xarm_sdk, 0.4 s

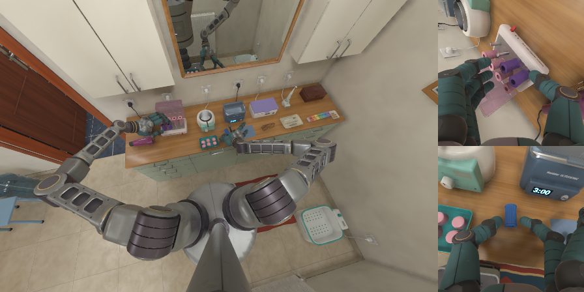R 641 -244 31, 71 4 -70, 16 -98 11, 45, tips 0 -37 232, 37 164 207, 0 36 235, -37 164 207. L 792 284 120, 36 -61 -71, -36 61 -71, 98, tips 0 64 232, 37 -62 235, 0 -62 235, -37 -62 235. Camera 34 -13 1164, 41 -10 -91, -23 -97 0
right.set_servo_cartesian([640.5, -244.3, 31.1, 171.0, -45.0, 15.6])
right.set_gripper_position(191)
right.move_thumb(0.0, -37.4, 232.0)
right.move_index(36.8, 163.8, 206.6)
right.move_middle(0.0, 36.1, 234.7)
right.move_ring(-36.8, 163.8, 206.6)
left.set_servo_cartesian([792.4, 284.2, 119.5, -135.2, 0.1, -149.4])
left.set_gripper_position(412)
left.move_thumb(0.0, 63.6, 231.7)
left.move_index(36.8, -62.4, 234.7)
left.move_middle(0.0, -62.3, 234.7)
left.move_ring(-36.8, -62.4, 234.7)

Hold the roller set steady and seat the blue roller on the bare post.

right.set_servo_cartesian([639.6, -245.8, 27.9, 170.6, -44.5, 15.8])
right.set_gripper_position(143)
right.move_thumb(0.0, -32.4, 231.8)
right.move_index(36.9, 163.3, 206.9)
right.move_middle(0.0, 30.6, 234.7)
right.move_ring(-36.9, 164.3, 206.2)
left.set_servo_cartesian([792.4, 283.1, 117.7, -134.9, 0.0, -149.4])
left.set_gripper_position(424)
left.move_thumb(0.0, 66.6, 231.6)
left.move_index(36.9, -62.4, 234.8)
left.move_middle(0.0, -62.4, 234.8)
left.move_ring(-36.9, -62.4, 234.8)
